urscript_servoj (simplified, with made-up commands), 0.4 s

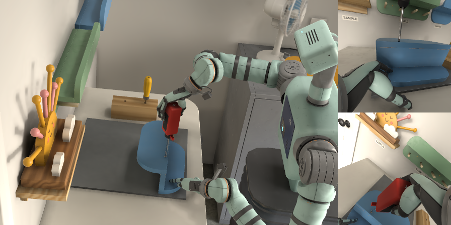R joints 86 32 -48 109 101 -128 129, 463 16 287, 1 15 -99, 100 2 1, 31, tips -5 19 101, 20 59 105, 7 66 106. L joints 4 23 -34 126 25 -60 90, 383 28 32, 14 -76 -64, -99 -17 -3, 56, tips 13 5 105, 12 -91 103, 5 -37 63. Torso joints 284. Base. Camera 479 1256 1174, 0 -82 -57, -99 -7 11
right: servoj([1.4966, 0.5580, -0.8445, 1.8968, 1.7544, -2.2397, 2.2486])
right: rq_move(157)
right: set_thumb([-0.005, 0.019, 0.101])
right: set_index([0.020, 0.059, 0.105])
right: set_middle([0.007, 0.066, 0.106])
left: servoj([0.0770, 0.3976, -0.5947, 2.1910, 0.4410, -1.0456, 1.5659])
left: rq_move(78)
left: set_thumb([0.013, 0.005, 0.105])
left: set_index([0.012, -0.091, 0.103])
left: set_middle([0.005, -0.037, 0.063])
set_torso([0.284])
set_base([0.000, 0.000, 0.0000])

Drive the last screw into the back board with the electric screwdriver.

right: servoj([1.4830, 0.5501, -0.8649, 1.8876, 1.7403, -2.2406, 2.2549])
right: rq_move(204)
right: set_thumb([0.017, 0.065, 0.077])
right: set_index([0.017, 0.027, 0.090])
right: set_middle([0.004, 0.042, 0.098])
left: servoj([0.0857, 0.3952, -0.5919, 2.1789, 0.4620, -1.0634, 1.5753])
left: set_thumb([0.013, 0.004, 0.105])
left: set_index([0.008, -0.092, 0.100])
set_torso([0.283])
set_base([0.000, 0.000, 0.0001])
